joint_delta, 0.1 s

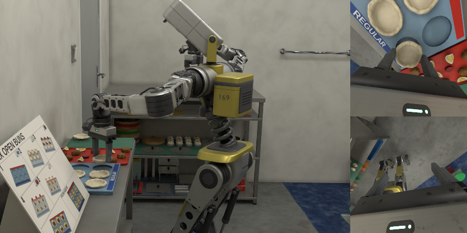R joints 114 74 -76 130 -60 113 -117, 275 -279 1135, 0 0 -100, -1 -100 0, 110. L joints 99 111 -109 124 82 -84 92, 247 455 916, 0 0 -100, 98 -21 0, 65. Torso joints 426. Camera -813 1714 1429, 50 -84 -21, -86 -52 3

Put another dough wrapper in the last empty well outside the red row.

L498501502500498499500499
